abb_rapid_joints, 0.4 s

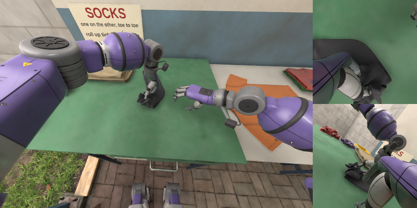R joints 50 67 -41 127 77 -29 -17, 431 -112 902, 23 35 -91, 48 77 42, 51, tips 15 13 125, 21 80 126, 4 80 126, -12 81 122. L joints 113 10 -103 62 95 -86 16, 504 48 852, -60 43 -67, -54 39 74, 1, tips 15 -37 125, 21 -53 125, 5 -52 126, -13 -47 122. Torso joints 407. Base. Head 0 55. Camera 166 0 1277, 57 0 -82, 0 -100 0
T_ROB_R: MoveAbsJ [49.8,66.9,-40.8,127.5,77.0,-29.2,-16.6], vmax, fine, tool0;
T_ROB_R: g_MoveTo 51.5;
T_ROB_R: Set_thumb [14.8,13.4,124.6];
T_ROB_R: Set_index [20.9,79.8,125.7];
T_ROB_R: Set_middle [4.2,79.9,125.5];
T_ROB_R: Set_ring [-12.5,80.8,121.9];
T_ROB_L: MoveAbsJ [112.6,10.1,-103.0,62.2,94.9,-85.6,15.9], vmax, fine, tool0;
T_ROB_L: g_MoveTo 1.1;
T_ROB_L: Set_thumb [15.2,-36.6,124.6];
T_ROB_L: Set_index [20.9,-53.1,124.7];
T_ROB_L: Set_middle [4.5,-52.3,126.1];
T_ROB_L: Set_ring [-12.6,-46.9,122.0];
Set_torso [407.5];
Set_base [0.0,0.0,0.0];
Set_head [-0.1,55.0];

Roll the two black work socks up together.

T_ROB_R: MoveAbsJ [50.7,67.1,-40.9,125.7,81.7,-29.3,-21.2], vmax, fine, tool0;
T_ROB_R: g_MoveTo 51.9;
T_ROB_R: Set_thumb [14.7,12.9,123.9];
T_ROB_R: Set_index [20.8,79.9,125.7];
T_ROB_R: Set_middle [4.2,80.0,125.5];
T_ROB_R: Set_ring [-12.5,81.4,121.9];
T_ROB_L: MoveAbsJ [113.0,10.8,-103.0,63.8,94.5,-85.3,16.9], vmax, fine, tool0;
T_ROB_L: g_MoveTo 0.0;
T_ROB_L: Set_thumb [16.2,-44.6,121.6];
T_ROB_L: Set_index [21.0,-52.1,123.7];
T_ROB_L: Set_middle [4.5,-52.3,124.1];
T_ROB_L: Set_ring [-12.6,-53.9,122.0];
Set_base [0.0,-0.1,0.0];
